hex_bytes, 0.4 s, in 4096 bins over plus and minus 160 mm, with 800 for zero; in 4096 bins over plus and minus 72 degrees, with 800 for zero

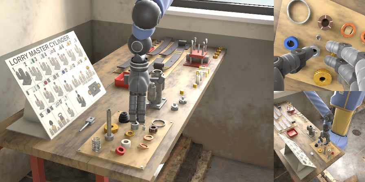R 17 571 1048, 1 100 2, -9 2 -100, 21, tips 0 -23 176, 15 21 178, -15 21 178. Base. Camera 629, 1 41 91, 100 -2 0

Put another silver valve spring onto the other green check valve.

8907E1901800800800DC2800800800800800800800800800800800800
